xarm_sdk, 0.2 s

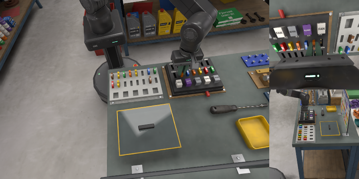R 571 329 56, 0 0 -100, -12 -99 0, 8. Base. Camera 926 81 588, -52 3 -86, 21 97 -9
arm.set_servo_cartesian([570.5, 329.0, 56.4, 179.8, 0.1, -7.1])
arm.set_gripper_position(60)
base.move(0.0, 0.0, 0.0)

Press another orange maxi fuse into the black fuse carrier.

arm.set_servo_cartesian([570.0, 329.2, 43.8, 179.8, 0.2, -7.1])
arm.set_gripper_position(0)
base.move(0.1, 0.0, 0.0)
